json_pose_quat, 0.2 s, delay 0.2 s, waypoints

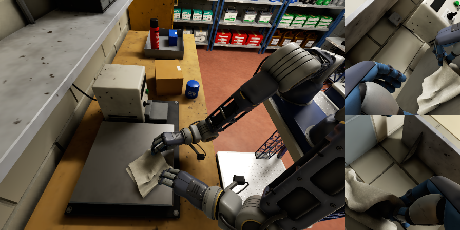R 837 166 93, 74 26 -62, 59 20 78, 0, tips 13 35 105, 18 45 106, 4 42 105, -11 38 102. L 767 298 164, 39 -24 -89, -78 43 -45, 60, tips 13 -3 105, 18 -76 105, 3 -75 105, -11 -76 102. Camera 794 441 618, -3 -66 -75, -100 -2 5
{"right": {"position": [0.837, 0.166, 0.093], "rotation": [0.250, 0.522, 0.733, 0.356], "gripper": 0.000, "thumb": [0.013, 0.035, 0.105], "index": [0.018, 0.045, 0.106], "middle": [0.004, 0.042, 0.105], "ring": [-0.011, 0.038, 0.102]}, "left": {"position": [0.767, 0.298, 0.164], "rotation": [0.108, -0.494, 0.837, -0.207], "gripper": 0.060, "thumb": [0.013, -0.003, 0.105], "index": [0.018, -0.076, 0.105], "middle": [0.003, -0.075, 0.105], "ring": [-0.011, -0.076, 0.102]}}

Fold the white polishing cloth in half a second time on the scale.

{"right": {"position": [0.838, 0.165, 0.093], "thumb": [0.019, 0.078, 0.077], "index": [0.015, 0.017, 0.091], "middle": [0.004, 0.030, 0.098]}, "left": {"position": [0.735, 0.315, 0.202], "rotation": [0.063, -0.556, 0.822, -0.102]}}
